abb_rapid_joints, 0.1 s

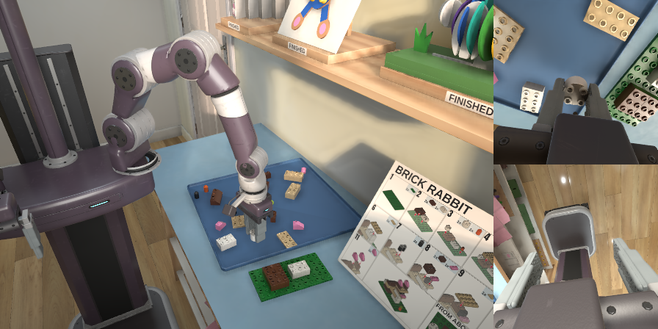R joints -18 1 12 121 0 46 18, 336 -97 260, 0 0 -100, 0 -100 0, 94. L joints 45 22 39 101 -1 18 57, 294 427 64, 0 0 -100, 98 20 0, 30. Torso joints 679. Base. Camera 974 114 742, -78 34 -52, 43 90 -5
T_ROB_R: MoveAbsJ [-18.3,0.8,12.3,121.1,-0.1,45.8,18.4], vmax, fine, tool0;
T_ROB_R: g_MoveTo 94.0;
T_ROB_L: MoveAbsJ [45.2,22.4,38.5,101.2,-1.2,17.8,57.3], vmax, fine, tool0;
T_ROB_L: g_MoveTo 30.2;
Set_torso [678.7];
Set_base [0.0,0.0,0.0];

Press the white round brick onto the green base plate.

T_ROB_R: MoveAbsJ [-18.3,0.9,12.3,121.1,0.0,45.8,18.3], vmax, fine, tool0;
T_ROB_L: MoveAbsJ [37.2,26.0,36.3,96.4,0.6,21.3,55.2], vmax, fine, tool0;
T_ROB_L: g_MoveTo 0.2;
Set_base [0.0,-0.1,0.0];
